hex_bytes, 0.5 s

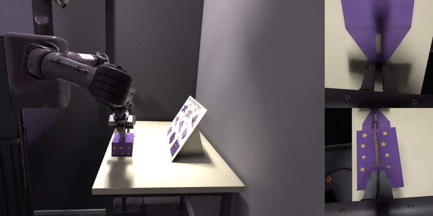R -179 358 975, -5 82 57, 100 0 9, 3. L -205 459 1247, 0 100 6, -100 0 1, 12. Base. Camera 471, 1 22 98, 100 -5 0

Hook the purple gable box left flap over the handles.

800800800800800800FF58268097D195F80A7DFE52800800800
